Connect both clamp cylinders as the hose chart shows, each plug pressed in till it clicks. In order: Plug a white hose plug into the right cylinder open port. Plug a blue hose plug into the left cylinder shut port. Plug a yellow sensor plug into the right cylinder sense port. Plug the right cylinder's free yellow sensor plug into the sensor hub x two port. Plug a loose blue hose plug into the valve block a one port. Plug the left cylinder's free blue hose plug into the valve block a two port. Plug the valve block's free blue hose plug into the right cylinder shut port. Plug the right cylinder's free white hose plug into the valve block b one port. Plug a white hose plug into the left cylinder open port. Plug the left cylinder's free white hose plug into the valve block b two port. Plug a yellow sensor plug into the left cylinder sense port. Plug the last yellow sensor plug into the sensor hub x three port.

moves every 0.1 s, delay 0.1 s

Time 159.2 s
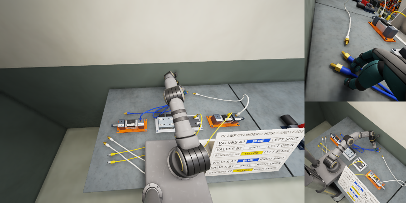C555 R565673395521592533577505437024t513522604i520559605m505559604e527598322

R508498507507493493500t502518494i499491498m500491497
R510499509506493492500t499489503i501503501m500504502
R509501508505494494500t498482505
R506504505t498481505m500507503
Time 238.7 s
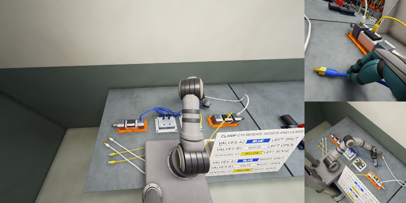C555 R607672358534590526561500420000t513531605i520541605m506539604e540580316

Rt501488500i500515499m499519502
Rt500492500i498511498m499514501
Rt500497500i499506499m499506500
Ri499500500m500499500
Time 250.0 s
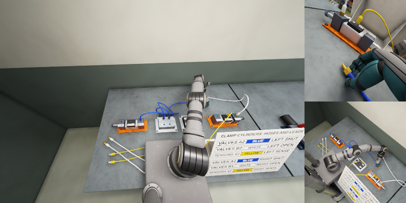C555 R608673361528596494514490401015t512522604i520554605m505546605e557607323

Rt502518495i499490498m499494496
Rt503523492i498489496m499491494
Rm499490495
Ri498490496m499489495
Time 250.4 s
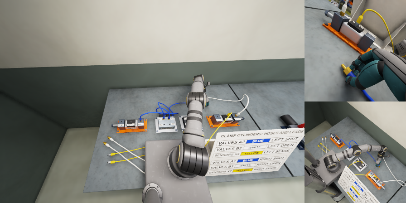C555 R608674361528596494513490401010t513525604i519550605m505545604e557607322

R500501499m499490495
R500500500t502520493
R501499500
R504499499500499500500
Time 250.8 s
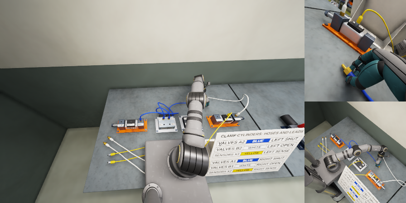C555 R608673361528596494513490401009t513525604i519550605m504544604e557607322

R509499497500498500500
R515499495500496500500t500514495i500494498m501494497
R521499493500495500500t500514496
R525499492500495499500m501493497
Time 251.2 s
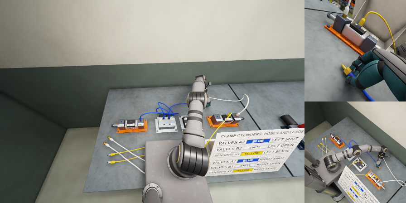C555 R611673360528596495516490402010t512525604i519550605m504545605e558606322

R526499491500495500500
R525499492500495500500
R521499493500495500500
R517499494500496499500
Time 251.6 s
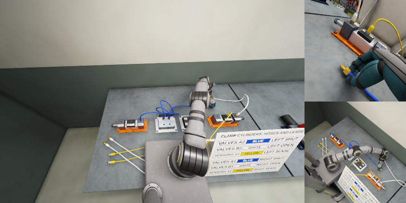C554 R617671362528596496522490403010t512525604i520550604m506546606e558602326

R511499496
hold
R502500499500499500500
R501500500
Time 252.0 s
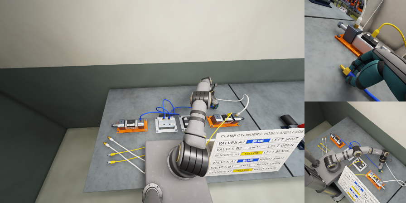C554 R621671361529596497525490404010t512525604i520549604m506546606e560601325

Ri499495499m498491495
hold
Rt501511497i499497499m499493496
Rt500504499i500499499m501498499
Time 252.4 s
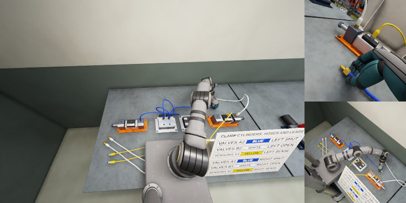C554 R621671361529596497525490404010t512525604i520550605m504546605e560601325

Rt500499500i500500499m501501500
R500501500500502500500t500499500i500501500m501501500
R500500499500504500500t500498500i500502500m501502500
R500500498500508500500t500498500i500503500m500502500
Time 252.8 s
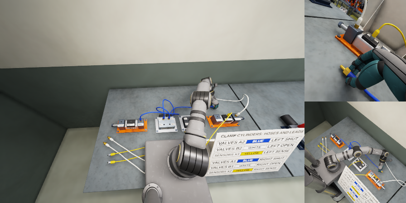C554 R621671361529596497525490404013t511524604i520550604m506547606e560601325

R500500497500510500500t500497500i500504500m500504500
R500500497500511500500m500503500
R500500497500510500500
R500501498500507500500t501500500i500499500m500501500
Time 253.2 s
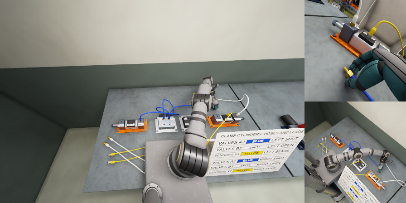C554 R621671360529596495515490402019t511521604i520554605m506551606e562606325

Rt501501500i500499500m500503500
R500500499500502500500
hold
Rt500501500
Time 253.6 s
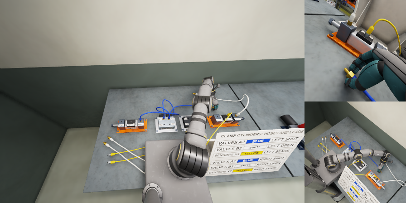C555 R623673355528596493509490401020t512521604i520554605m506554606e565611320

Rt500501500
hold
Rt500501500
hold
hold
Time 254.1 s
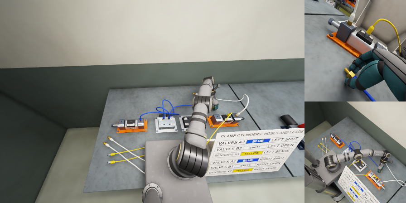C554 R621671360528596493509490401020t512522604i520554605m506554606e564609324

hold
R497500501
R494499501
R492500502
R492501502
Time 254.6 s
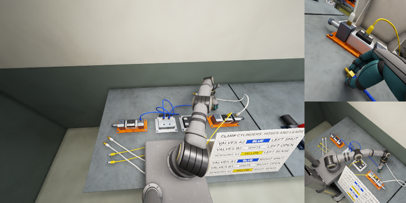C554 R620671360528596493509490401019t512522604i520554605m506554606e564609324

R494502502i500501501m500502500
R497502501
Ri500501500
hold
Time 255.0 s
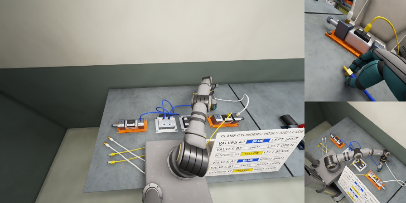C554 R619671361529596493509490401019t513523604i520555605m506556606e563608325

hold
Rt499502500i500497500m499495499
Rt499503500m499494499
Ri500496501m499494500
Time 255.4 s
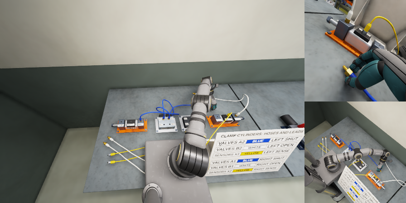C554 R618671361529596493509490401019t514524604i520555605m506555606e563608325

Rt499499500i500501500m500495500
Rm500495500
Rm500495500
Rm500495500
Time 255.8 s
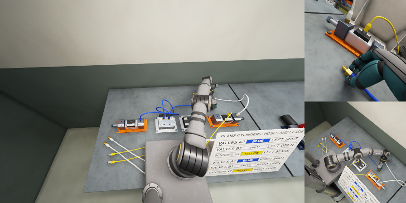C555 R620673356529596493508490401015t513524604i520554605m505548605e564610320

Rt499501500m500499500
Rt500510498i500495499m500497498
Rt502519494i499491498m499493496
Rt502522492i499489497m499490495
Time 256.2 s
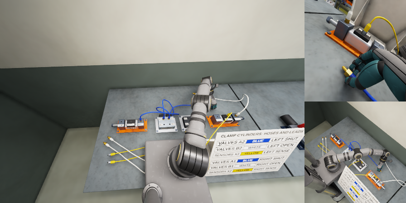C555 R620673356528596493508490401013t513524604i520554605m506547605e564610320

Rm499490495
Ri498490496m499488494
hold
hold
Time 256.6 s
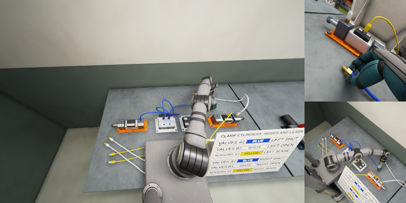C555 R620673356529596493508490401010t514527604i520552605m505547605e564610320

Rt502520493
hold
R500500500
R500499500
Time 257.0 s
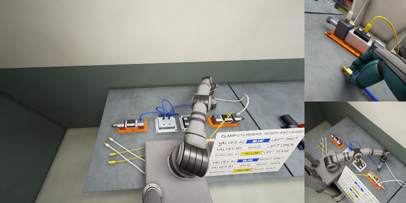C555 R620673356529596493508490401009t514527604i519551604m505546605e564610320

R500496500
R500493500t501516494i500493498m499490495
R500487500t500513496i500495499m499491496
R500481500500499501500
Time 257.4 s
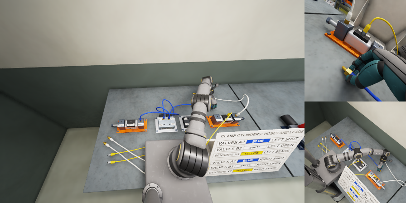C554 R618670361528596493509490401009t514527604i519551604m505547605e562607325

R499473502501495505500m500491495
R497465503501489509500
R495452505501482515500
R493444504500476520500t500515494m500491495
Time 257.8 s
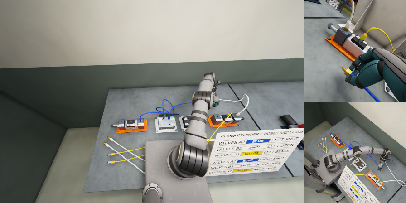C554 R618663361525597495514491401009t514527604i520550605m505546605e561600324

R493445500497473523500t500517493i499494498m500490494
R494455494493472524500t500519493i499493498m499489494
R496470487488473523500t500520492i499493497m499488493
R497482482484473521500
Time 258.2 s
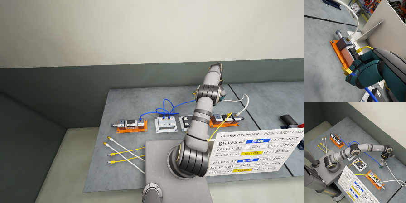C555 R616647356499600495545495411009t514527604i520550605m505547605e561588316

R497491478481473520500
R497495476480473520500
R497497475480473520500
R498498475479474520500t500517494i499497499m496489494e501491493
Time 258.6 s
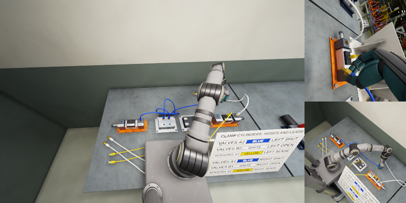C554 R613641353482594471572493431008t514527604i520549604m508547605e560582319

R498498476478475519500t500514496i499498500m496490495
R498499477476476518500
R499499479474478517500
R499499480471480516500i500496499
